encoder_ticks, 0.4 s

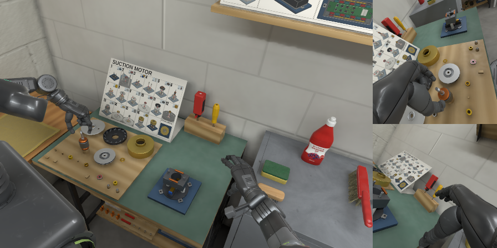R joints 95 53 -128 86 -135 -30 -135, 557 -183 152, 33 56 -76, 49 59 64, 96, tips 15 -12 123, 21 106 124, 4 106 125, -13 107 122, -28 104 102. L joints 91 88 -104 98 124 -55 -49, 376 409 130, -13 -12 -98, -68 74 0, 32, tips 15 -14 124, 15 -79 125, 6 -44 74, -10 -40 66, -21 -39 60. Torso joints 319. Base. Camera -17 -388 868, 63 44 -64, 62 -79 7
3133,2648,593,3031,510,1701,517,96,15,-12,123,21,106,124,4,106,125,-13,107,122,-28,104,102,3086,3047,863,3158,3457,1422,1485,32,15,-14,124,15,-79,125,6,-44,74,-10,-40,66,-21,-39,60,319,0,0,2048

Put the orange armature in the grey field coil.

3133,2648,593,3031,510,1701,517,96,15,-12,123,21,106,124,4,106,125,-13,107,122,-28,104,102,3024,3021,836,3134,3489,1495,1422,32,15,-14,124,15,-79,125,6,-44,74,-10,-40,66,-21,-39,60,319,0,0,2048
